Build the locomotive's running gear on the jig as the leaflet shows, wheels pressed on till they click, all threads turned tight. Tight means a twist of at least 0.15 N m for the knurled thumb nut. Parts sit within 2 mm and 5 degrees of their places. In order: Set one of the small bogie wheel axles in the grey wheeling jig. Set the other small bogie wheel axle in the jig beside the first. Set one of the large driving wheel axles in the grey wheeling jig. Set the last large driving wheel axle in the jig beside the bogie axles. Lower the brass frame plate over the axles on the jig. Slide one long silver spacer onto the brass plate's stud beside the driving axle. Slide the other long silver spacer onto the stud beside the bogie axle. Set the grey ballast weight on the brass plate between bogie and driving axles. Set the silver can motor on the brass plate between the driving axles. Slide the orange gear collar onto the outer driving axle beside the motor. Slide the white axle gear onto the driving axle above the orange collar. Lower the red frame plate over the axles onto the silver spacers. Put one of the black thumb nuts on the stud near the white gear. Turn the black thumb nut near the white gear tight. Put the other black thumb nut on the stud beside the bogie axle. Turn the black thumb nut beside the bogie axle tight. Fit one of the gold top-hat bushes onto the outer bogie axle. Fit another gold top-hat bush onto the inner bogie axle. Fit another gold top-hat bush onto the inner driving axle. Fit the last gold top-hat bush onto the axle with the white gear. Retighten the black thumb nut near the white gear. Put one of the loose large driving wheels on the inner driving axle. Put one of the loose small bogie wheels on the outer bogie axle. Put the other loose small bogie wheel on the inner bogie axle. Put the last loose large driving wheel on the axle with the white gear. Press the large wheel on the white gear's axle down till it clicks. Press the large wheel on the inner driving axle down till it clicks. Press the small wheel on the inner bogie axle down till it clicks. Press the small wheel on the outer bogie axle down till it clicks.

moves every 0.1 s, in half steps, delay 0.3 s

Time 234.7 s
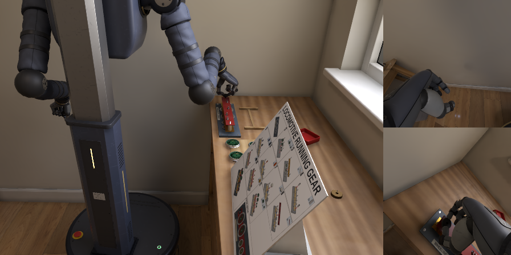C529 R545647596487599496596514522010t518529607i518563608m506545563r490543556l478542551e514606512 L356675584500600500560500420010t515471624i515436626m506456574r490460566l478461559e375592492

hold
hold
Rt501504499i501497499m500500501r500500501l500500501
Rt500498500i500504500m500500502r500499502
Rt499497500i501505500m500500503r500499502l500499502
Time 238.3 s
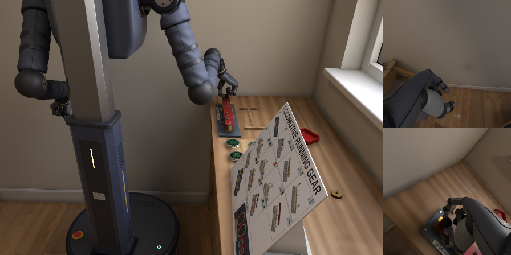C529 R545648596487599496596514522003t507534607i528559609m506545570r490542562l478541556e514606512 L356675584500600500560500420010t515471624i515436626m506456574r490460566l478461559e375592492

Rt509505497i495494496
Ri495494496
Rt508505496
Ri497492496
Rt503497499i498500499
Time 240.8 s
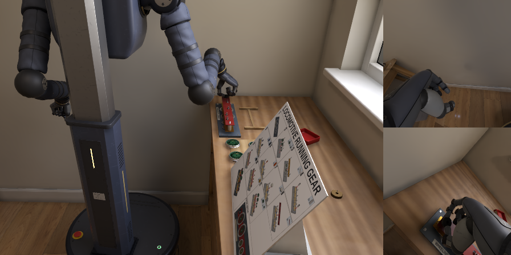C529 R545648595487599496596514523006t513532607i522563609m506545570r490542562l478541556e514606512 L356675584500600500560500420010t515471624i515436626m506456574r490460566l478461559e375592492

R500502502t501496499i499504499
Rt500496500i500504500
Rt496498500i504502500
Rt491500500i509499500
Rt488502500i511496500
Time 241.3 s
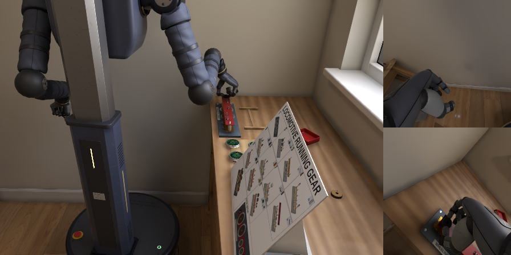C529 R545648596487599496596514523012t517528606i518566608m506545570r490542562l478541556e514606512 L356675584500600500560500420010t515471624i515436626m506456574r490460566l478461559e375592492

Rt491504501i509495500
Rt497505500i503494499
Rt503508499i497493498
Rt506509498i494491497
Rt506506499
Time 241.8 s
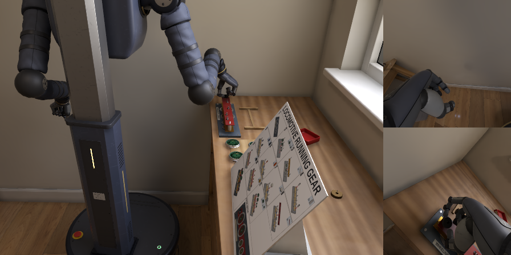C529 R545648596487599496596514522009t505530607i530563609m506545570r490542562l478541556e514606512 L356675584500600500560500420010t515471624i515436626m506456574r490460566l478461559e375592492

Rt506505498i496494497
Rt507505498i496494497
Rt507505497i495495496
Rt508505497i495495496
Rt509505497i495494496
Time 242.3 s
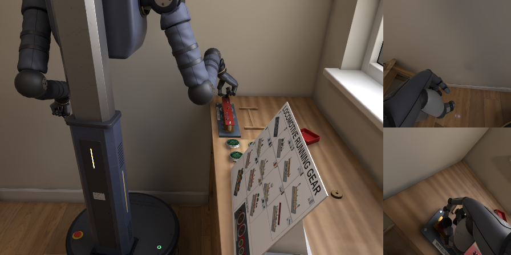C529 R545648596487599496596514523003t507534607i527559609m506545570r490542562l478541556e514606512 L356675584500600500560500420010t515471624i515436626m506456574r490460566l478461559e375592492

Ri495493497
Rt507505496
Rt506506496i498492496
Rt503498499i498500499
Rt502497499i499503499
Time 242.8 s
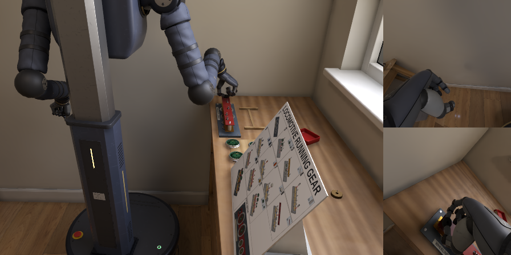C529 R545648596487599496596514523007t514532607i520563609m506545570r490542562l478541556e514606512 L356675584500600500560500420010t515471624i515436626m506456574r490460566l478461559e375592492

Rt501496500i499504500
Rt498497500i503503500
R500500500t493499500i507500500
Rt489502500i511497500
Rt489503501i510496500
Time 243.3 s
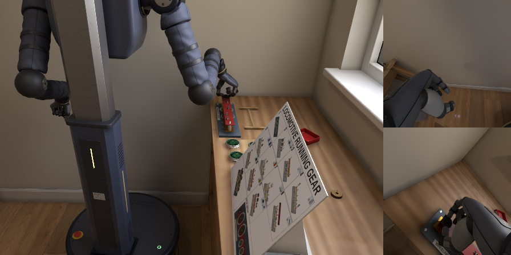C529 R545648596487599496596514523013t518528606i518567609m506545570r490542562l478541556e514606512 L356675584500600500560500420010t515471624i515436626m506456574r490460566l478461559e375592492

Rt494504500i505495499
Rt500506499i499493498
Rt505509498i495491497
Rt506509498i495492497
Rt506505499i496494498
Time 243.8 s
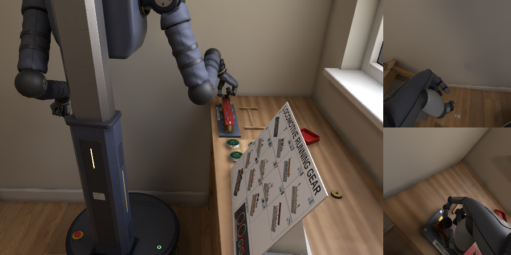C529 R545648596487599496596514522008t505531607i530562608m506545570r490542562l478541556e514606512 L356675584500600500560500420010t515471624i515436626m506456574r490460566l478461559e375592492

Ri495494497
Rt507504498
Rt508504497i495494496
Rt508505497i495494496
Rt509505496i495494496
